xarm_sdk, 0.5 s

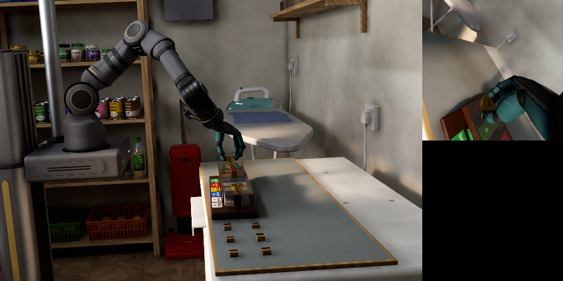R 498 -168 89, 0 0 -100, 93 37 0, 25, tips 11 21 104, 19 59 106, 5 57 105. Base. Camera 381 -1557 399, 5 98 -18, 100 -5 -4
arm.set_servo_cartesian([497.8, -168.2, 89.5, 179.8, 0.0, 111.7])
arm.set_gripper_position(262)
arm.move_thumb(10.7, 20.5, 104.2)
arm.move_index(18.9, 59.4, 106.3)
arm.move_middle(4.5, 56.6, 105.2)
base.move(0.0, 0.0, 0.0)

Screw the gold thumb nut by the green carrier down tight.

arm.set_servo_cartesian([497.6, -167.9, 90.3, 179.8, 0.0, 113.5])
arm.set_gripper_position(430)
arm.move_thumb(11.7, 11.9, 104.2)
arm.move_index(19.6, 66.5, 105.2)
arm.move_middle(5.6, 66.2, 105.2)
base.move(0.0, -0.1, 0.0)
